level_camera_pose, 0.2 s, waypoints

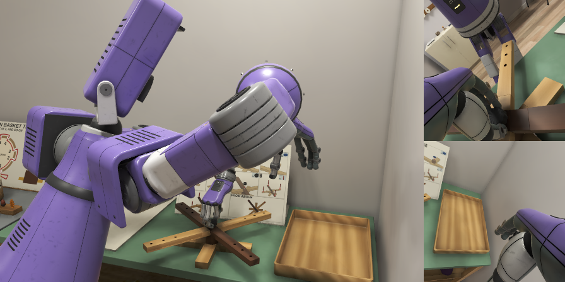R 182 318 934, 0 100 0, 76 0 65, 96, tips 15 -12 123, 21 106 124, 4 106 125, -13 107 122. L 1 606 1249, 1 100 -1, 54 0 84, 23, tips 17 -28 124, 23 -66 125, 6 -64 125, -10 -43 56. Base. Camera 699, 0 26 97, 100 0 0
R545580484500600500576500565096t500500500i500500500m500500500r500500500 L500652562501600499554500584023t500500500i500500500m500500500r500500500 B500500500

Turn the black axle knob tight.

L500652563500600500600500504008t499473490i498515495m500514495r500501501
